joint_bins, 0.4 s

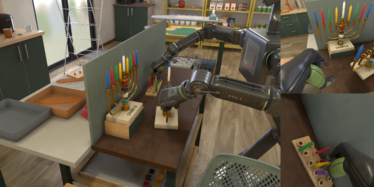R joints 85 62 -104 94 -123 43 -151, 559 -356 910, 4 -20 -98, 96 26 -1, 1, tips 15 36 124, 16 59 126, 6 43 74, -10 40 66, -21 39 60. L joints 76 76 -70 94 110 -56 12, 504 327 1071, -9 -50 -86, -99 17 0, 20, tips 15 -23 124, 15 -71 126, 7 -43 74, -10 -40 66, -22 -39 60. Torso joints 455. Base. Camera 570 1166 1542, 6 -89 -45, -100 -6 0

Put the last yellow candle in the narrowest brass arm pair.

132 130 129 130 132 132 125 0 130 135 125 130 122 126 128 128 124 128 128 124 129 129 124 128 128 128 128 128 128 128 51 128 128 128 128 128 128 128 128 128 128 128 128 128 128 128 128 128 128 128
